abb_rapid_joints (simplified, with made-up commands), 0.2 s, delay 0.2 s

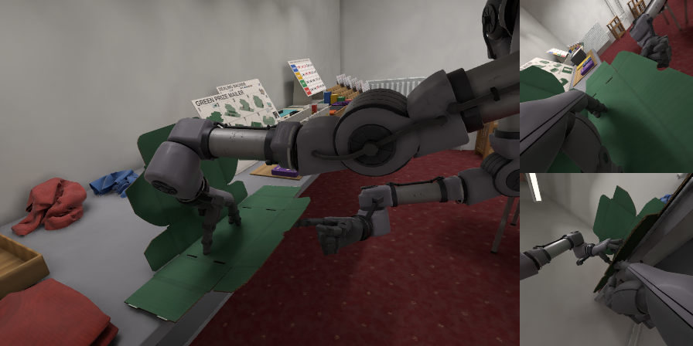R joints -11 -1 93 108 -55 -21, 402 -7 771, 1 99 12, 99 -3 16, 0, tips 31 82 89, 30 142 98, 5 40 64, -11 38 58, -27 36 55. L joints 60 -14 31 31 -87 -93, 645 18 800, 11 -4 -99, 21 98 -1, 96, tips 16 9 123, 26 -106 124, 5 -107 125, -11 -40 66, -27 -38 59. Torso joints 366. Base. Camera 394 534 1150, 25 -90 -36, -97 -23 -11
T_ROB_R: MoveAbsJ [-10.8,-1.2,93.3,108.4,-55.2,-21.0], v10, fine, tool0;
T_ROB_R: g_MoveTo 0.0;
T_ROB_R: Set_thumb [31.1,82.4,89.5];
T_ROB_R: Set_index [30.2,142.1,97.9];
T_ROB_R: Set_middle [5.0,40.2,63.7];
T_ROB_R: Set_ring [-11.3,37.8,58.4];
T_ROB_R: Set_little [-26.8,35.9,54.7];
T_ROB_L: MoveAbsJ [60.3,-13.6,31.4,31.2,-87.0,-93.0], v10, fine, tool0;
T_ROB_L: g_MoveTo 96.0;
T_ROB_L: Set_thumb [16.1,9.4,123.1];
T_ROB_L: Set_index [26.0,-105.8,124.3];
T_ROB_L: Set_middle [5.0,-106.6,124.9];
T_ROB_L: Set_ring [-11.3,-39.8,66.5];
T_ROB_L: Set_little [-27.1,-37.7,59.3];
Set_torso [366.2];
Set_base [0.0,0.0,0.0];

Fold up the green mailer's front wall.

T_ROB_R: MoveAbsJ [-13.1,-3.8,108.4,88.6,-52.6,12.3], v400, fine, tool0;
T_ROB_R: Set_thumb [30.6,82.6,88.7];
T_ROB_R: Set_index [31.0,145.8,94.5];
T_ROB_R: Set_middle [5.0,40.7,63.9];
T_ROB_R: Set_ring [-10.8,37.8,58.3];
T_ROB_R: Set_little [-27.1,35.9,54.7];
T_ROB_L: MoveAbsJ [60.1,-13.4,30.8,31.8,-86.6,-93.6], v30, fine, tool0;
T_ROB_L: Set_thumb [15.2,7.3,123.1];
T_ROB_L: Set_index [26.2,-106.2,124.3];
T_ROB_L: Set_middle [5.0,-106.6,125.9];
T_ROB_L: Set_ring [-11.3,-39.8,66.4];
T_ROB_L: Set_little [-26.9,-37.4,60.0];
Set_base [0.1,0.0,0.0];
